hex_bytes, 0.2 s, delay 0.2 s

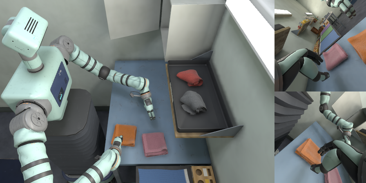R -125 970 412, 4 98 20, 19 -21 96, 40, tips 13 13 104, 17 65 105, 4 66 105. L 57 952 590, 17 97 -19, -32 24 92, 35, tips 13 -15 104, 18 -63 105, 4 -63 105. Base. Camera 1072, -2 77 63, 100 2 0

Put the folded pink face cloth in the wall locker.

80080080080080080080F80080080080080080080080080083B6EB9607DC79C8FA8FD800800800800800800800800800800800800
